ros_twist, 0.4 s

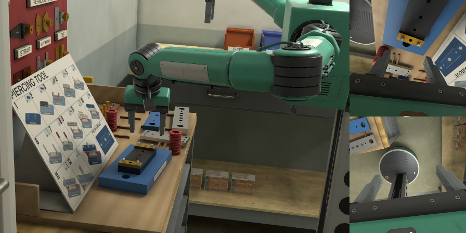R 409 -202 341, 0 0 -100, 0 -100 0, 110. L 497 415 115, 2 -33 -94, 100 9 0, 68. Base. Camera 253 1670 566, 13 -94 -31, -99 -16 6

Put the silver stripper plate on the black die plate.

right_twist: {linear: {x: 0.000, y: 0.000, z: 0.000}, angular: {x: 0.00, y: 0.00, z: 0.00}}
right_gripper: {position: 0.110}
left_twist: {linear: {x: -0.007, y: -0.083, z: 0.020}, angular: {x: 0.18, y: 0.04, z: 0.68}}
left_gripper: {position: 0.068}
cmd_vel: {linear: {x: 0.000, y: 0.000}, angular: {z: 0.000}}
